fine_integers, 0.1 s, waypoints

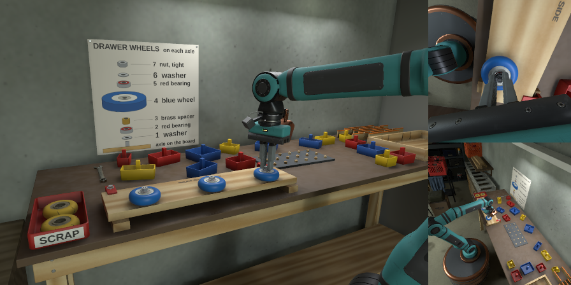R 377 60 81, 0 0 -100, 97 26 0, 12. Base. Camera -185 670 345, 78 -58 -24, -59 -80 1
37655,6047,8145,-19149,-24883,-71,1201,0,0,0

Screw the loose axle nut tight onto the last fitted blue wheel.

37717,6044,8184,-26881,-16249,-68,1,-7,-18,0
